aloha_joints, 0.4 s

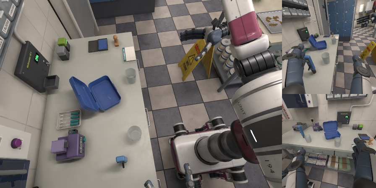R joints 152 42 -101 141 -111 109 77, 192 -458 268, 94 19 -28, 21 -98 3, 126, tips 0 -75 145, 23 74 147, 0 74 147, -23 74 147. L joints 124 60 35 131 54 -23 -74, 426 76 258, 24 -96 -16, -96 -21 -20, 126, tips 0 76 145, 23 -74 147, 0 -74 147, -23 -74 147. Torso joints 274. Camera 500 29 818, -5 -44 -90, -99 15 -2
[2.158, 1.055, 0.604, 2.281, 0.934, -0.404, -1.296, 1.00, 0.000, 0.076, 0.145, 0.023, -0.074, 0.147, 0.000, -0.074, 0.147, -0.023, -0.074, 0.147, 2.645, 0.728, -1.770, 2.465, -1.944, 1.901, 1.349, 1.00, 0.000, -0.075, 0.145, 0.023, 0.074, 0.147, 0.000, 0.074, 0.147, -0.023, 0.074, 0.147, 0.274]

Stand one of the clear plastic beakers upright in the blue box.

[2.037, 1.108, 0.743, 2.269, 0.761, -0.346, -1.136, 1.00, 0.000, 0.076, 0.145, 0.023, -0.074, 0.147, 0.000, -0.074, 0.147, -0.023, -0.074, 0.147, 2.496, 0.734, -1.715, 2.469, -1.920, 1.996, 1.319, 1.00, 0.000, -0.075, 0.145, 0.023, 0.074, 0.147, 0.000, 0.074, 0.147, -0.023, 0.074, 0.147, 0.317]
